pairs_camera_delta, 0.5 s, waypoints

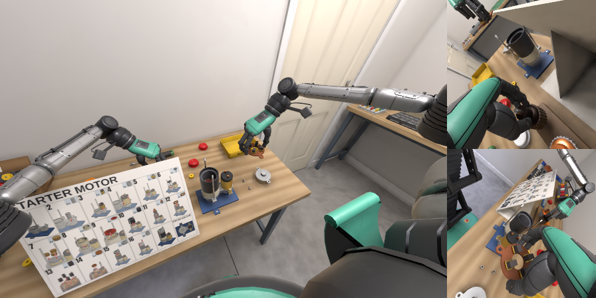R 118 -5 559, 1 74 67, -92 27 -29, 67, tips 15 6 124, 24 88 125, 6 87 125, -10 43 56, -22 42 51. L -275 80 603, -1 74 67, -100 6 -8, 19, tips 16 -28 124, 25 -60 125, 7 -64 125, -10 -43 56, -22 -42 51. Base. Camera 599, 1 -75 -67

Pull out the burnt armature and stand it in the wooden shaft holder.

R: position x=+0 y=+0 z=-1 grip=-15 thumb thumb_x=+0 thumb_y=+10 thumb_z=+0 index index_x=-1 index_y=-5 index_z=+0 middle middle_x=+0 middle_y=-4 middle_z=+0 ring ring_x=+0 ring_y=+0 ring_z=+0 little little_x=+0 little_y=+0 little_z=+0 | L: position x=+1 y=+14 z=+11 rotation rx=+0.1 ry=+0.0 rz=+0.1 grip=-15 thumb thumb_x=+2 thumb_y=-26 thumb_z=-10 index index_x=-4 index_y=+14 index_z=-6 middle middle_x=-1 middle_y=+14 middle_z=-6 ring ring_x=+0 ring_y=+0 ring_z=+0 little little_x=+0 little_y=+0 little_z=+0 | base forward=+0 left=+0 turn_left=+0.0
